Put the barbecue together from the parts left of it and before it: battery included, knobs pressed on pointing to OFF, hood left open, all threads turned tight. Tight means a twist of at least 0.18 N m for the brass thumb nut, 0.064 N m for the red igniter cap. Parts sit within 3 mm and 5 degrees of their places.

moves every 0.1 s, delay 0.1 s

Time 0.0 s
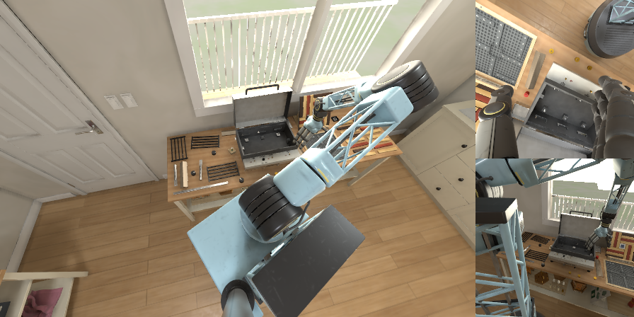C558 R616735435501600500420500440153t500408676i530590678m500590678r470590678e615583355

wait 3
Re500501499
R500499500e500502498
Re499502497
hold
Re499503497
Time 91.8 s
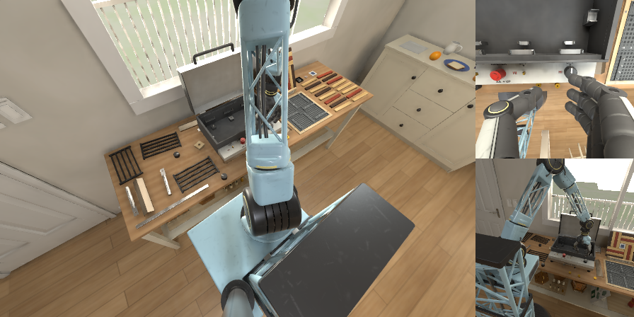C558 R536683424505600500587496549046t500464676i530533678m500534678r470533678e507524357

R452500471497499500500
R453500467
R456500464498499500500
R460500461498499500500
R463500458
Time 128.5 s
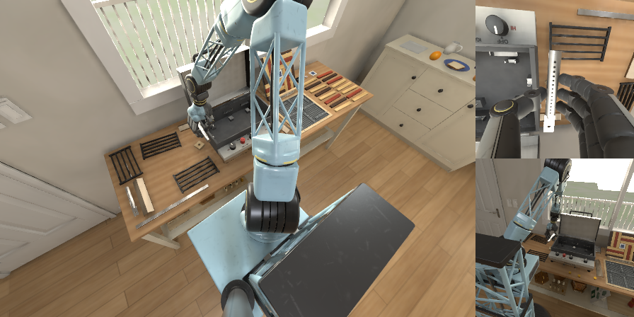C558 R455685413489599492416486447017t500474675i530515678m500514678r470513678e521531367

R538507539500497501500
R535516535500497501500
R526527527500497500500
R516535517
R507540508
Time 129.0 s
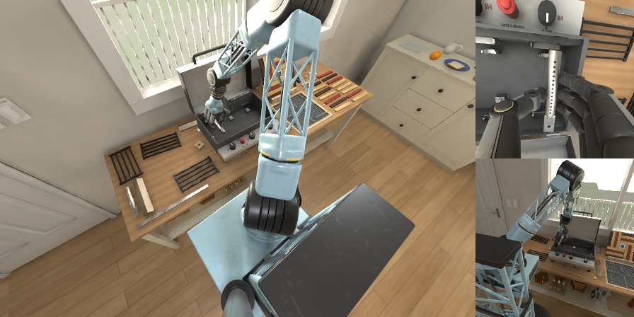C558 R471696428488599491419485443017t500474675i530515678m500514678r470513678e532542377

R502539502
R500534500
R499527499
R500515499
hold
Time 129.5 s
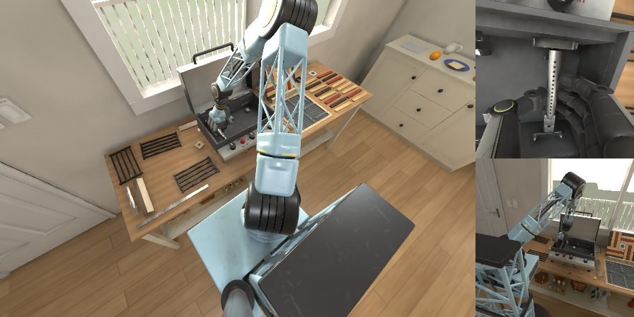C558 R471712429488599491419485443017t500474675i530515678m500514678r470513678e529551385

R500499500
hold
R500501500
R500504500500499499500
R500506500501499498500
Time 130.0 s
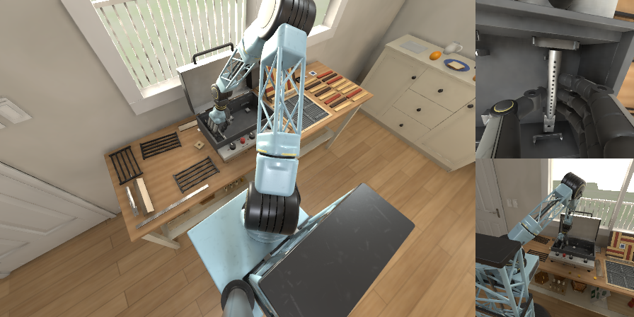C558 R471712429489599491420486442017t500474675i530515678m500514678r470513678e528552386

R500507501
R501506501500500499500
R500503501
R498501500
R498500498
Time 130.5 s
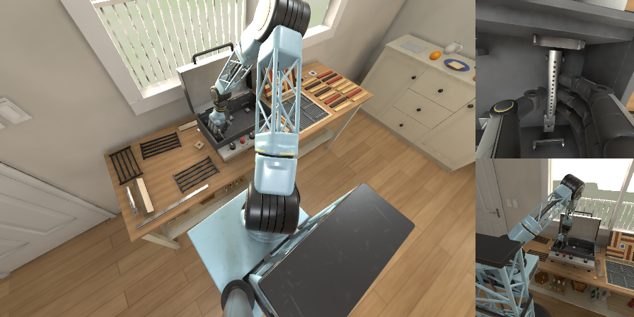C558 R471715429490599491419487442017t500474675i530515678m500514678r470513678e526553387

R500500498i500493497m500495498
R501502499
R501503501
R500505501
R500506500
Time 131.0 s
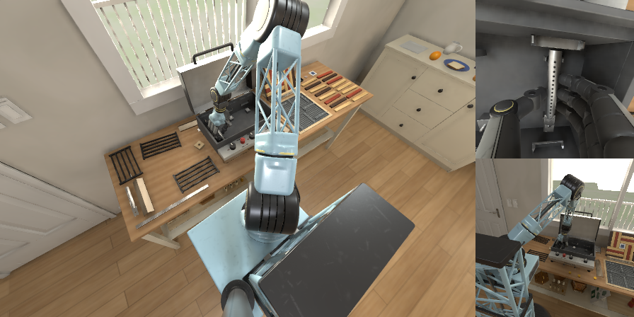C558 R472716429490599492419487442017t500474675i530515678m500514678r470513678e526554387

R500505500
R500504500
hold
hold
Rt500509497i500495498m500496499r500495498
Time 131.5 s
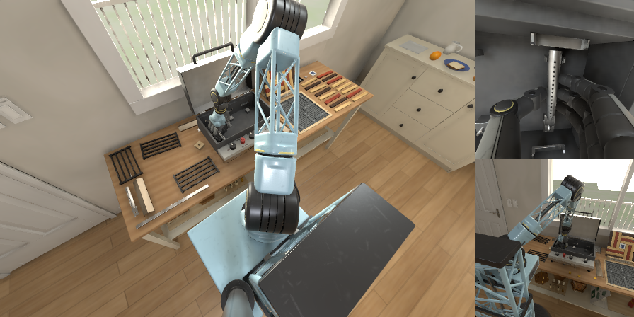C558 R472718429490599492419487442017t500474675i530515678m500514678r470513678e525555388

Rt500503499i500498499m500499499r500498499
Rt500499500i500501500m500501500r500501500
hold
Rt500499500i500501500m500501500r500501500
Rt500499500m500501500r500501500
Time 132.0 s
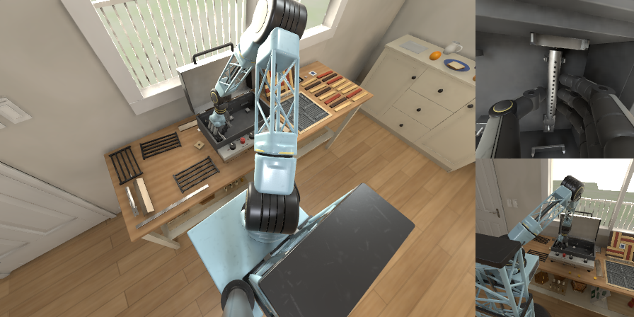C558 R472718429490599492419487442020t500472675i530517678m500516678r470515678e525555388

Rt500497500i500503500m500503500r500503500
Rt500496500m500503500r500503500
Ri500504500m500504500r500503500
Rt500499500r500502500
Rt500501500m500503500
R501500500t500503500m500503500
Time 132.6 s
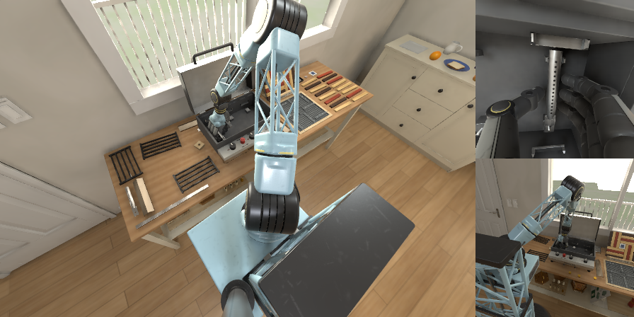C558 R472718429490599492419487442027t500469675i530521678m500519678r470518678e525555388

Rt500503500
Rt500503500
Rt500503500
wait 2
R500490500
R500478500
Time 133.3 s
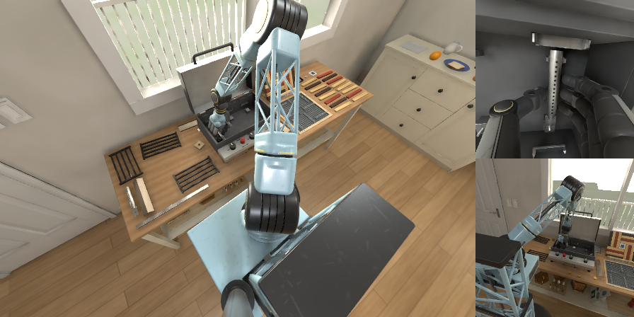C558 R472718429490599491419487442024t500473675i530522678m500521677r470519678e526554388

R500464500
R500456499i500502500m500502501r500503500
R496450496r500506500
R490450491t500500501i500502500m500502500
R478459482
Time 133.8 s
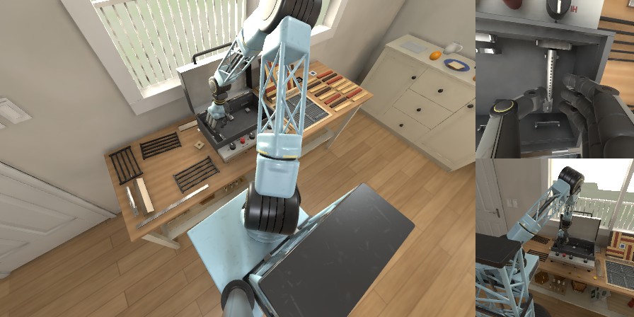C558 R471697428490599492419488442026t500474675i530523678m500523678r470522678e528540376

R467470473500500499500
R460483466501500498500m500501500
R456492464
R456498463500500499500
R457500464501500499500
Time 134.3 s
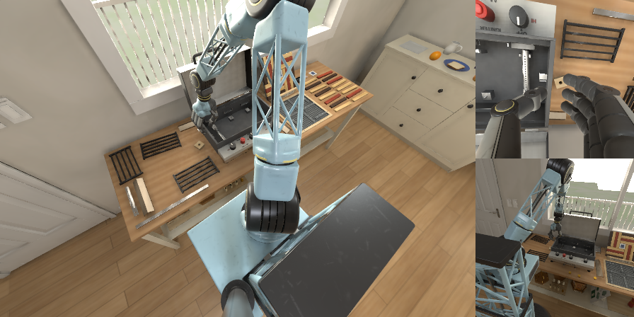C558 R452685413492599494419490442028t500473676i530524678m500524678r470524678e515531366

R457500463501500498500
R456499463501501498500
R456500463
R457500463501500499500
R457500463501500499500
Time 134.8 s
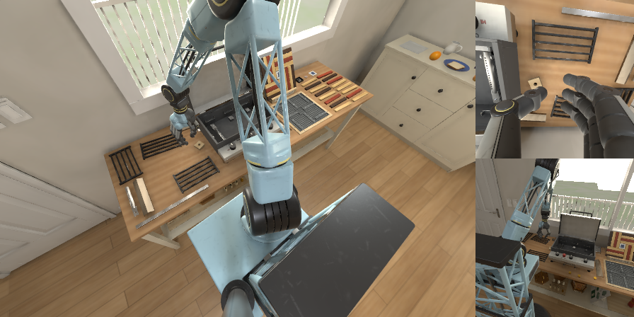C558 R429685394495600496418494443028t500473676i530524678m500524678r470524678e496528359

R456499463501500499500
R457499463501500499500e469502488
R458500463501500499500
R457500463501501499500
R456500463
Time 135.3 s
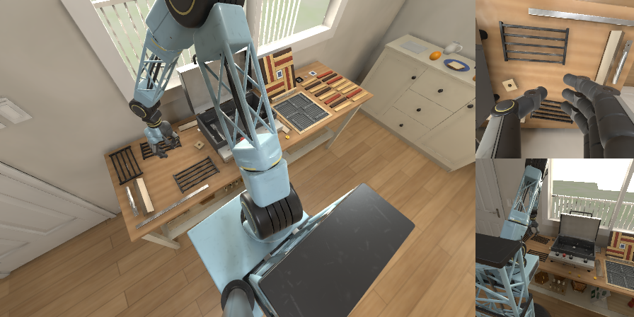C558 R406685375498600498418497443028t500473676i530524678m500524678r470524678e478529352

R457500463500500499500
R457500464500500499500
R457501464501500499500
R457502463501500499500
R458507463501500499500
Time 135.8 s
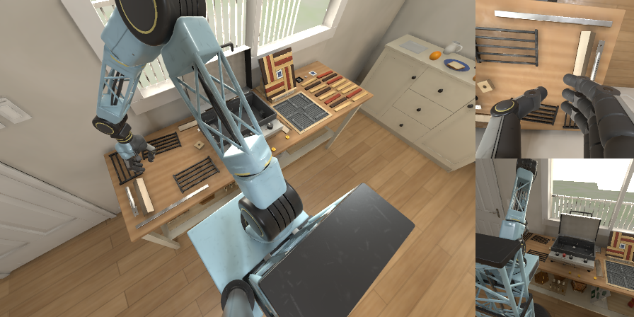C558 R383685356500600500417500444028t500473676i530524678m500524678r470524678e460534344

R459513465501501499500
R461522467
R464529469501500499500
R469537473501500499500
R473542476
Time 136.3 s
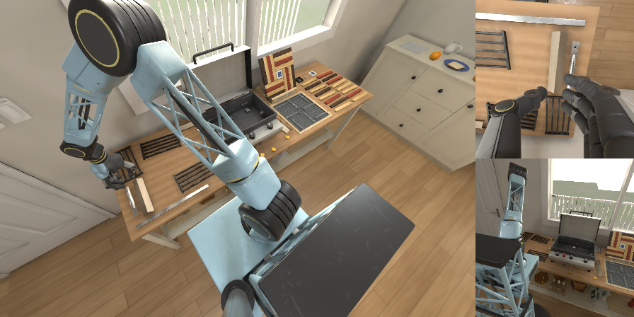C558 R362696339503600501417503444028t500474676i530524678m500524678r470524678e439547337

R478546482501501500500
R483546486
R488539490501500500500e477529496
R492528493
R497514497
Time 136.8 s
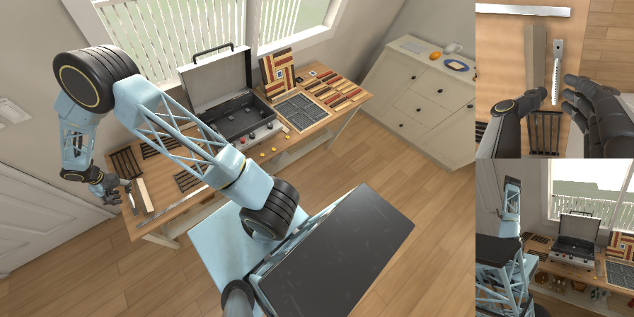C558 R352718331505600503417506445028t500474676i530524678m500524678r470524678e424563334

hold
R501500500
hold
R500502501
R500511503
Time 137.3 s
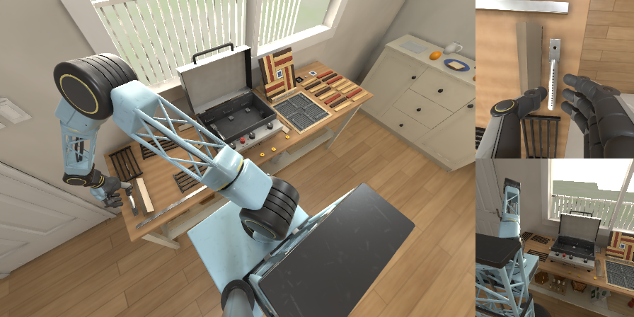C558 R351720330504600503417505445028t500474676i530524678m500524678r470524678e423564334

R501521506
R501525506
R500523503
R499518500
R498514499
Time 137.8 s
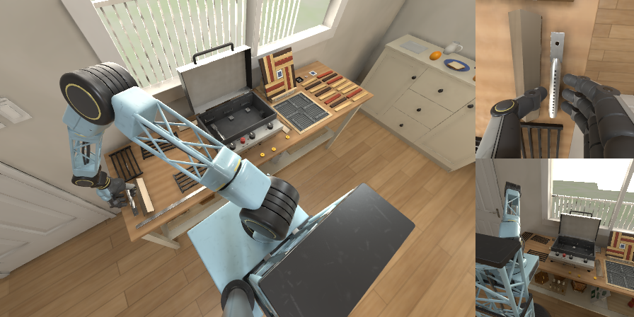C558 R351731332504600503417505445028t500474676i530524678m500524678r470524678e419572335

R496510498
R496507497
R498504498
hold
Rt500502500i500500501m500500501r500500501
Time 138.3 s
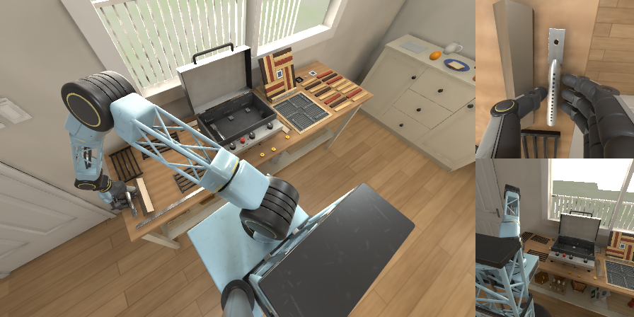C558 R350735331504600503417505445027t500473676i530522678m500523677r470523678e417574335

R500502500t500506500i500496501m500496501r500496501
hold
Rt500501500i500495500m500495500r500495500
Ri500499500m500494500r500494500
Rm500494500r500499500
